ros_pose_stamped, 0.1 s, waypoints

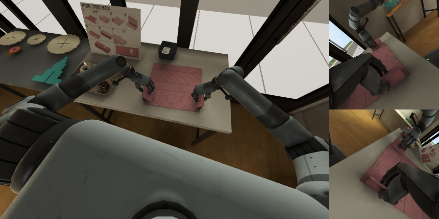R 503 -70 38, 4 -11 -99, -16 98 -12, 19, tips 17 29 123, 25 63 124, 6 65 124, -14 62 121. L 449 255 48, 2 -11 -99, -16 98 -11, 27, tips 17 -25 123, 25 -67 124, 6 -70 124, -14 -66 121. Base. Head 19 64. Camera 106 20 612, 41 14 -90, 32 -95 0
right_pose: {position: {x: 0.5034, y: -0.0699, z: 0.0383}, orientation: {x: -0.079, y: 0.995, z: -0.057, w: 0.015}}
right_gripper: {position: 0.0191}
right_thumb: {thumb_x: 0.0165, thumb_y: 0.0286, thumb_z: 0.1228}
right_index: {index_x: 0.0250, index_y: 0.0630, index_z: 0.1240}
right_middle: {middle_x: 0.0056, middle_y: 0.0654, middle_z: 0.1237}
right_ring: {ring_x: -0.0139, ring_y: 0.0620, ring_z: 0.1209}
left_pose: {position: {x: 0.4486, y: 0.2545, z: 0.0478}, orientation: {x: -0.081, y: 0.995, z: -0.055, w: 0.008}}
left_gripper: {position: 0.0269}
left_thumb: {thumb_x: 0.0169, thumb_y: -0.0249, thumb_z: 0.1232}
left_index: {index_x: 0.0253, index_y: -0.0669, index_z: 0.1239}
left_middle: {middle_x: 0.0056, middle_y: -0.0698, middle_z: 0.1242}
left_ring: {ring_x: -0.0143, ring_y: -0.0659, ring_z: 0.1212}
base: {forward: 0.0000, left: 0.0000, turn_left: 0.000}
head: {pan: 0.329, tilt: 1.119}

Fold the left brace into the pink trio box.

right_pose: {position: {x: 0.5028, y: -0.0709, z: 0.0312}, orientation: {x: -0.077, y: 0.995, z: -0.065, w: 0.010}}
right_gripper: {position: 0.0044}
right_thumb: {thumb_x: 0.0207, thumb_y: 0.0589, thumb_z: 0.1107}
right_index: {index_x: 0.0240, index_y: 0.0465, index_z: 0.1181}
right_middle: {middle_x: 0.0056, middle_y: 0.0578, middle_z: 0.1210}
right_ring: {ring_x: -0.0139, ring_y: 0.0582, ring_z: 0.1199}
left_pose: {position: {x: 0.4492, y: 0.2541, z: 0.0436}, orientation: {x: -0.086, y: 0.996, z: 0.025, w: 0.001}}
left_gripper: {position: 0.0097}
left_thumb: {thumb_x: 0.0170, thumb_y: -0.0287, thumb_z: 0.1227}
left_index: {index_x: 0.0254, index_y: -0.0647, index_z: 0.1239}
left_middle: {middle_x: 0.0056, middle_y: -0.0689, middle_z: 0.1243}
left_ring: {ring_x: -0.0145, ring_y: -0.0637, ring_z: 0.1212}
base: {forward: 0.0000, left: 0.0000, turn_left: 0.001}
head: {pan: 0.332, tilt: 1.114}
